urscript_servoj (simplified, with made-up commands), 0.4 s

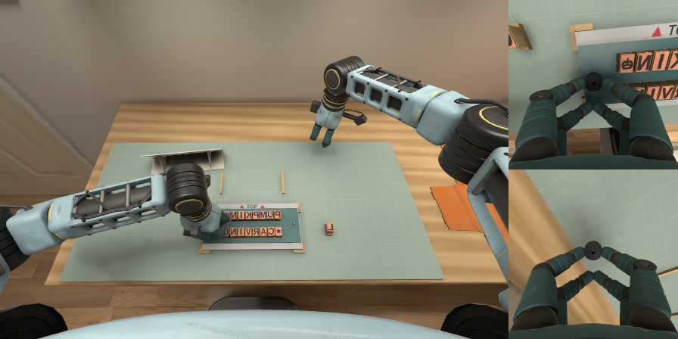R joints 77 24 -95 53 86 -75 -124, 595 -204 870, 0 0 -100, -90 44 0, 19, tips 19 -18 130, 19 18 130, -19 7 127, -19 -6 127. L joints 40 43 -74 125 50 -93 161, 316 115 846, 0 0 -100, -8 -100 0, 19, tips 18 18 130, 19 -17 130, -19 -7 127, -19 7 127. Torso joints 744. Base. Head 0 57. Camera 123 0 1431, 54 0 -84, 0 -100 0
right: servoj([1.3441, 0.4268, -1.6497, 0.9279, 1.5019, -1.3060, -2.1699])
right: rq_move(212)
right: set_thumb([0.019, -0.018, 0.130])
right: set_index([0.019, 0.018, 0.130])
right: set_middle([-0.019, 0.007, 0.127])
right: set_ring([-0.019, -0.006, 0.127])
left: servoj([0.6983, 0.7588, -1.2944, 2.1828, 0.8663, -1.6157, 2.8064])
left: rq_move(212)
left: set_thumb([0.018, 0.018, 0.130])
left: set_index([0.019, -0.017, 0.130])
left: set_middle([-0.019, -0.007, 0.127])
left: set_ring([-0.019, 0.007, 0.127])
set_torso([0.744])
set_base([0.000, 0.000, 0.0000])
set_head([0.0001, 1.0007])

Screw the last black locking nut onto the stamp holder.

right: servoj([1.3423, 0.6532, -1.6786, 1.5132, 1.4011, -1.3146, -1.3622])
right: rq_move(245)
right: set_thumb([0.019, -0.008, 0.127])
right: set_index([0.019, 0.001, 0.124])
right: set_middle([-0.019, 0.004, 0.126])
right: set_ring([-0.019, -0.004, 0.126])
left: servoj([0.6984, 0.7577, -1.2948, 2.1803, 0.8663, -1.6151, 2.8050])
left: rq_move(245)
left: set_thumb([0.019, 0.009, 0.127])
left: set_index([0.019, -0.004, 0.125])
left: set_middle([-0.019, -0.003, 0.125])
left: set_ring([-0.019, 0.004, 0.126])
